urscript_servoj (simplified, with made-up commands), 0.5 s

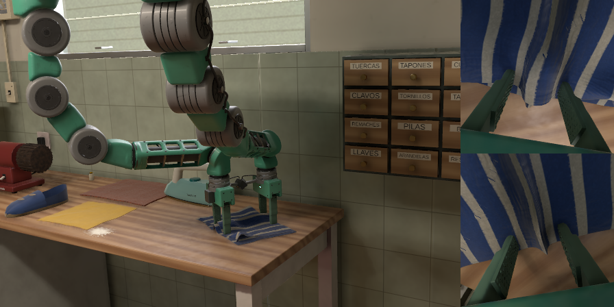R joints -18 27 12 39 153 92 17, 536 -62 6, 1 0 -100, 45 89 0, 55. L joints -30 -5 25 66 148 103 152, 390 8 7, 1 0 -100, -45 -89 0, 60. Torso joints 513. Base. Camera -844 -1056 579, 76 62 -20, 63 -78 -5
right: servoj([-0.3167, 0.4627, 0.2080, 0.6775, 2.6623, 1.6025, 0.3041])
right: rq_move(119)
left: servoj([-0.5306, -0.0882, 0.4314, 1.1529, 2.5815, 1.7927, 2.6498])
left: rq_move(108)
set_torso([0.513])
set_base([0.000, 0.000, 0.0000])

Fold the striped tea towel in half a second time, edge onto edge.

right: servoj([-0.3166, 0.4734, 0.1891, 0.6593, 2.6730, 1.5792, 0.3133])
right: rq_move(178)
left: servoj([-0.5319, -0.0873, 0.4148, 1.1408, 2.5916, 1.7659, 2.6623])
left: rq_move(168)
set_torso([0.512])
set_base([0.000, 0.000, -0.0001])
